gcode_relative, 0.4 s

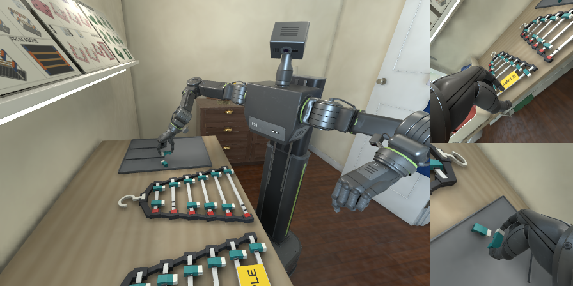R 450 -338 60, 0 0 -100, 95 -30 0, 27, tips 13 11 104, 13 66 105, 6 37 56, -8 34 51, -17 33 46. L 381 413 224, 0 0 -100, -86 50 0, 14, tips 12 -21 105, 13 -58 105, 6 -36 62, -8 -34 55, -18 -33 50. Base. Camera 823 479 523, -59 -69 -42, -77 63 4

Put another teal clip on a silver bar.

T1 G91 G1 X-11.2 Y77.0 Z1.6 A-0.4 B0.1 C27.6 S12.1
T1 M100 (middle) 0.0 1.0 -1.9
T1 M100 (ring) 0.2 0.9 -2.6
T1 M100 (little) -0.3 0.9 -0.9
